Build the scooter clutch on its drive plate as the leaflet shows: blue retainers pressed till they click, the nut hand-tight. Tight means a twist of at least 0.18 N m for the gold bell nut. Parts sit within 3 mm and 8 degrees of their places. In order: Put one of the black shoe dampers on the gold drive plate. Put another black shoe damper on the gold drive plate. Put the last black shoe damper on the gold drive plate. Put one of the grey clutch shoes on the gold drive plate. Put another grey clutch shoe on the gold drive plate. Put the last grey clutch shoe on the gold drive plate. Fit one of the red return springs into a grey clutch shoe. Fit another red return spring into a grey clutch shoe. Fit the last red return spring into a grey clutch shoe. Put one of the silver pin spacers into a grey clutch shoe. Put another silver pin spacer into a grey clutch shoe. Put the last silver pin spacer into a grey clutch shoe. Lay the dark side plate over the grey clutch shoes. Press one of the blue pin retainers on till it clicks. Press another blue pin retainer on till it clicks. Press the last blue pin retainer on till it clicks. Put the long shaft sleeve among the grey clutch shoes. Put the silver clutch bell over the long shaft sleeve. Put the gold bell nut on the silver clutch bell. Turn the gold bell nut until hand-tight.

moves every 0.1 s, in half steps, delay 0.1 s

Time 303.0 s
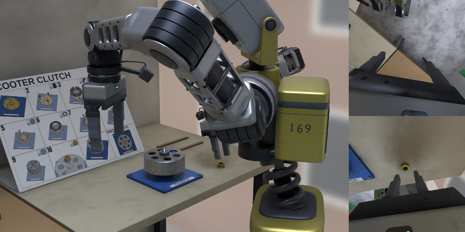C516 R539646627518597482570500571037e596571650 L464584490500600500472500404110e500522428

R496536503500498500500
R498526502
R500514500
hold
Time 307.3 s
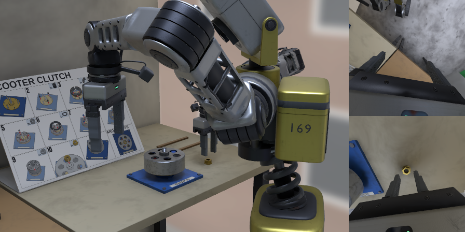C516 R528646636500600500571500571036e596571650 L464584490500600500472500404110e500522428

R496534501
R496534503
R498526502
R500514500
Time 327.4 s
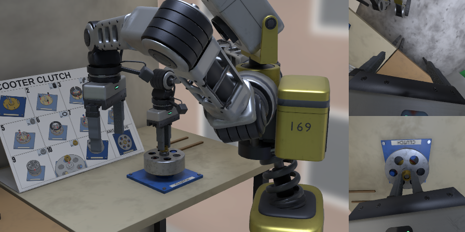C516 R491630607500600500428500431021e542565657 L464584490500600500472500404110e500521428

R500500500500606500500
R500500500500606500500
R500500500500606500500
R500500500500606500500
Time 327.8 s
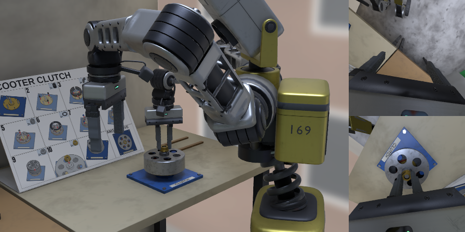C516 R491630607500600499400500494021e542565657 L464584490500600500472500404110e500523428

R500500500500606500500e500494500
R498500500500606500500
R498500500500606500500
R498500500500606500500
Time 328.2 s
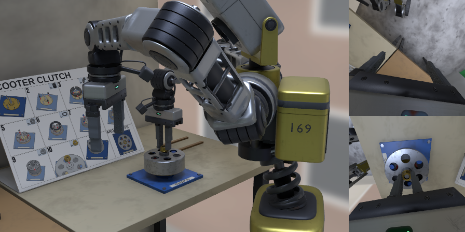C516 R491630607500600500427500568021e542565657 L464584490500600500472500404110e500522428

R498500500500606500500
R498500500500606500500e500498500
R498500500500606500500
R498500500500606500500
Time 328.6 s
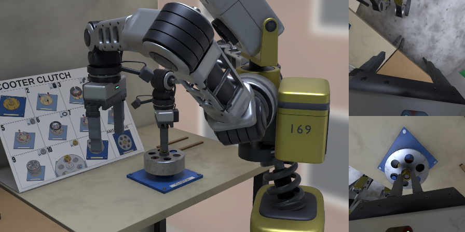C516 R491630607500600500509500600021e542565657 L464584490500600500472500404110e500523428

R498500500500606502500
R498500500500606502500e500498500
R498500500500606500500
R498500500500606500500
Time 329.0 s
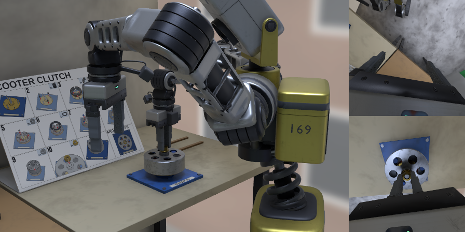C516 R491631607500600500578500563021e542565657 L464584490500600500472500404110e500522428

R498500500500606500500
R498500500500606500500e500496502
R498500500500598500500
R498500500500560500500
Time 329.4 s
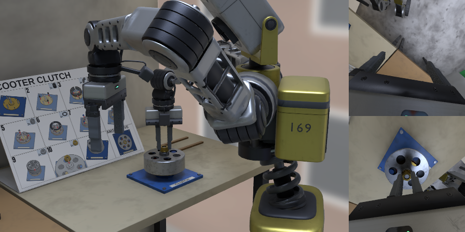C516 R491631607500600500599500490021e542565657 L464584490500600500472500404110e500521428

R500500500500522500500
hold
hold
R498500500500498500510
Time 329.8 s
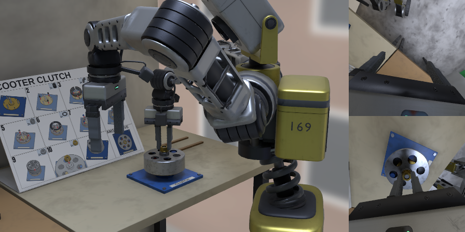C516 R491631607500600500598500480021e542566657 L464584490500600500472500404110e500521428

R498500500500498500509
R500500500500492500500
R502500500500456500500
R500500500500416500500
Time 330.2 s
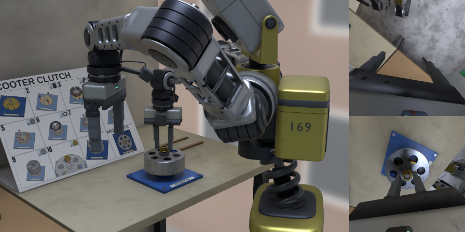C516 R491631607500600500600500495030e542566657 L464584490500600500472500404110e500521428

R500500500500398500500e500494498
R500500500500394500500
R500500500500394500500
R500500500500394500500
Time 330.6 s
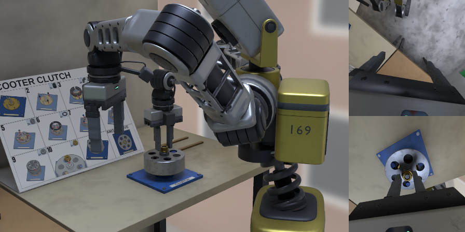C516 R491631607500600500574500567030e542565657 L464584490500600500472500404110e500523428

R500500500500394500500e500496500
R500500500500394500500
R500500500500394500500
R500502500500394500500
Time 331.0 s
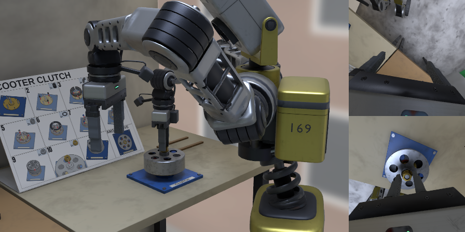C516 R491631607500600500502500600030e542565657 L464584490500600500472500404110e500522428

R500500500500394500500e502496502
R500500500500396500500
R500500500500396500500
R500500500500394500500
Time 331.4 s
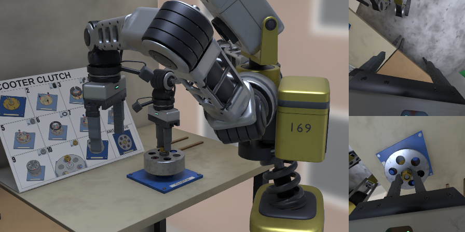C516 R491631607500600500430500571030e542565657 L464584490500600500472500404110e500522428

R500498500500394500500e500496500
R500500500500394500500
R500500500500394500500
R500500500500394500500
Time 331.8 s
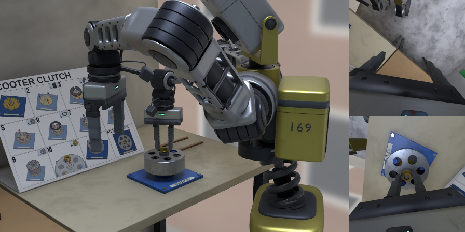C516 R491631607500600500400500509030e542565657 L464584490500600500472500404110e500522428

R500500500500394500500e500494500
R500500500500394498500
R500500500500394500500
R500500500500394500500
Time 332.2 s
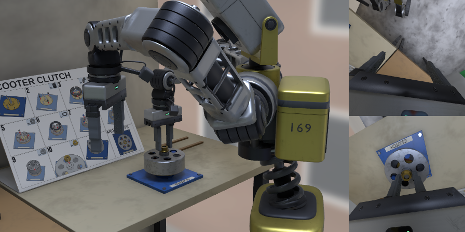C516 R491631607500600500432500427030e542565657 L464584490500600500472500404110e500522428

R500500500500394500500
R500500500500396500500e498494498
R500500500500396500500
R500500500500402500500
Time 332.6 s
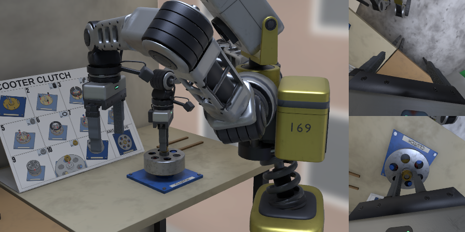C516 R491631607500600500495500400030e542564657 L464584490500600500472500404110e500522428

R500500500500438500500
hold
hold
R500500500502500500470
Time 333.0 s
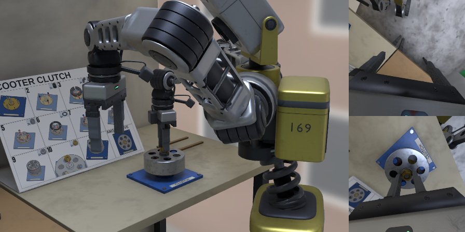C516 R491631607500600500532500405030e542565657 L464584490500600500472500404110e500522428

hold
hold
hold
R500500500500508500500
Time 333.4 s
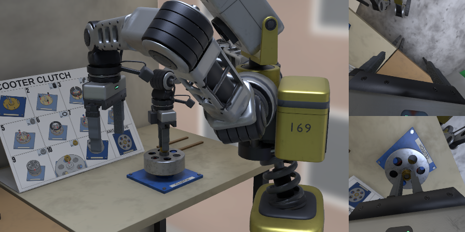C516 R491631607500600501532500405021e541564657 L464584490500600500472500404110e500522428

R500500500500544500500
R500500500500584500500e500498500
R500500500498602500500
R500500500498606500500
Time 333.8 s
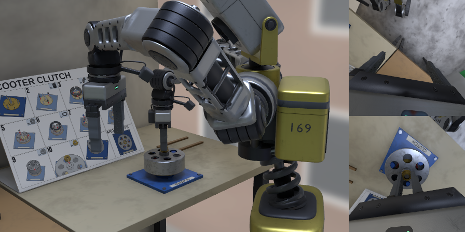C516 R491631607501600500490500401021e541564657 L464584490500600500472500404110e500522428

R500500500500606500500
R500500500500606500500e502496502
R500502500500606500500
R500502498500606500500
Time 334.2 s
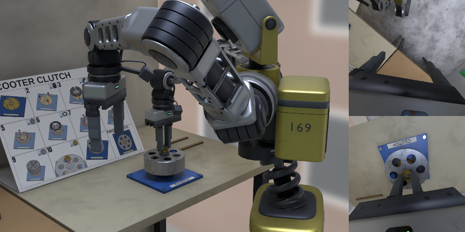C516 R491631607501600500415500447021e542565657 L464584490500600500472500404110e500521428

R500502498500606500500
R500502498500606500500e502498502
R500502498500606500500
R500502498500604502500
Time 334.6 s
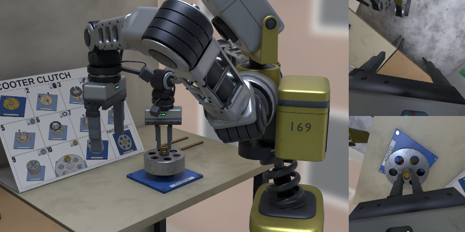C516 R491631607500600500403501525021e542565657 L464584490500600500472500404110e500522428

R498502498500604502500
R498502498500606500500e500498500
R498502498500606500500 Le502502500
R498502498500606502500
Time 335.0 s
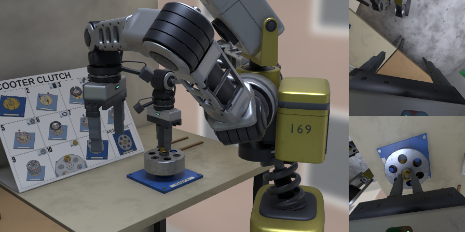C516 R491631607500600500450500587021e542564657 L464584490500600500472500404110e500523428

R498502500500606502500
R498502500500606502500
R498502500500606500500
R498502500500606500500
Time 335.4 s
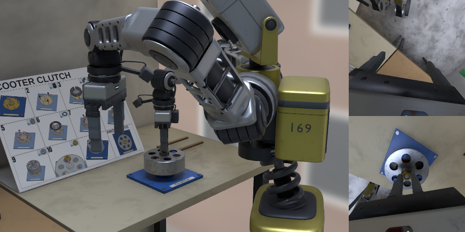C516 R491631607500600500528500596021e542565657 L464584490500600500472500404110e500522428

R498502500500606502500
R498502500500606502500e500498500
R498502500500604500500
R498502502500604500500
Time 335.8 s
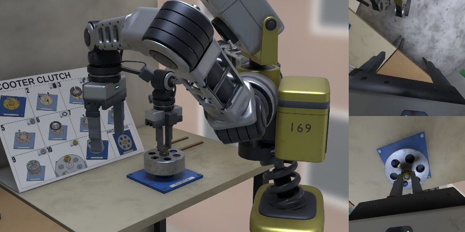C516 R491631607500600500584500555021e542565657 L464584490500600500472500404110e500522428

R498502502500606500500
R498502502500600500500e498498498
R498502502500562500500
hold
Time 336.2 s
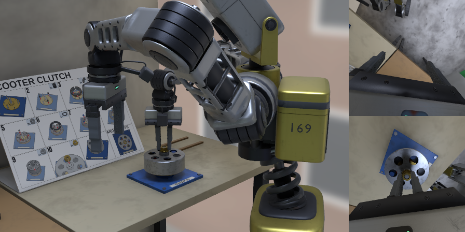C516 R491631607500600500598500482021e542565657 L464584490500600500472500404110e500522428

hold
R500502502500500500500
hold
R500502502500500500510
R498502502500500500509
